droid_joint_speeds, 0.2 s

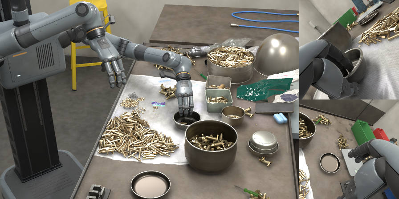R joints 110 29 -64 64 -107 91 -122, 585 112 352, 0 0 -100, 100 0 0, 96, tips 17 -13 122, 29 106 124, 6 107 125, -18 107 121. L joints -9 54 18 101 92 -54 -42, 537 461 32, 33 -19 -92, -80 46 -38, 19, tips 17 -28 124, 25 -63 124, 6 -66 124, -14 -66 121. Torso joints 521. Camera 1816 -554 1135, -70 47 -54, 56 82 -2

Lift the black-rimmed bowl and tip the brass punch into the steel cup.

[0.00, 0.00, 0.00, 0.00, 0.00, 0.00, 0.00, 0.00, 0.000, 0.000, 0.000, 0.000, 0.000, 0.000, 0.000, 0.000, 0.000, 0.000, 0.000, 0.000, 0.00, 0.00, 0.00, -0.01, 0.00, 0.00, -0.01, 0.82, 0.000, 0.005, 0.000, -0.002, 0.000, 0.000, 0.000, -0.017, 0.000, 0.001, 0.006, 0.000, 0.000]
